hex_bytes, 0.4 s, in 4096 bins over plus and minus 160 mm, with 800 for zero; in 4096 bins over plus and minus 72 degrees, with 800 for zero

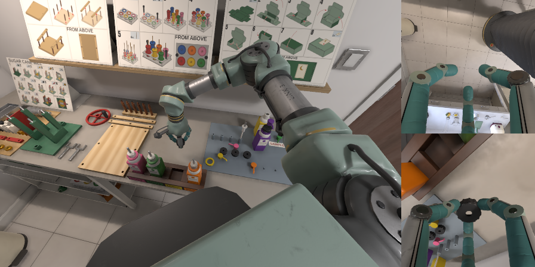R -90 545 407, 0 100 0, -19 0 98, 33, tips 0 -23 146, 22 13 146, -21 13 146. L -488 107 -38, 0 100 0, 88 0 47, 40, tips 0 28 146, 24 -14 146, -24 -14 146. Head -25 50. Camera 691, 0 77 64, 100 0 0

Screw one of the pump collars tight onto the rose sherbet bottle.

C277A0599800808746DF98008008008008008008008008007FD7FB801800800800B83800800800800800800800800800800800
